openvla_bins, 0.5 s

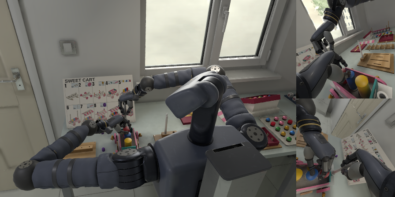R -121 73 1163, -9 83 55, -94 -25 24, 1, tips 15 37 124, 25 53 125, 6 53 125, -10 43 56, -22 42 51. L -105 163 1126, 53 59 61, -43 80 -41, 5, tips 17 -34 123, 15 -65 125, 7 -43 75, -10 -40 66, -22 -39 60. Base. Camera 868, 2 -85 -53

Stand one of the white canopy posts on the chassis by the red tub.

128 145 139 128 129 127 0 128 128 128 128 128 128 128 128 128 128 128 128 128 128 128 128 128 128 128 128 128 45 126 133 128 128 128 128 128 128 128 128 128 128 128 128 128 128 128 128
